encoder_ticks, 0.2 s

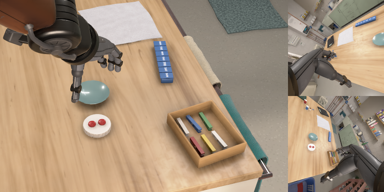R joints 36 9 7 123 19 8 -54, 423 -364 1080, 0 0 -100, 100 0 0, 81, tips 13 -10 103, 18 89 104, 3 90 105, -11 90 102. L joints -42 58 -37 92 -8 8 29, 594 15 1011, 0 0 -100, -100 0 0, 81, tips 13 10 103, 18 -89 104, 3 -89 105, -11 -90 102. Torso joints 201. Camera -95 -711 1629, 66 31 -69, 47 -88 5
2456,2147,2123,3444,2260,2136,1433,81,13,-10,103,18,89,104,3,90,105,-11,90,102,1573,2704,1629,3100,1957,2137,2375,81,13,10,103,18,-89,104,3,-89,105,-11,-90,102,201

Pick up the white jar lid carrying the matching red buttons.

2456,2148,2123,3444,2260,2136,1433,81,13,-10,103,18,89,104,3,90,105,-11,90,102,1573,2705,1629,3098,1957,2137,2374,81,13,10,103,18,-89,104,3,-89,105,-11,-90,102,201
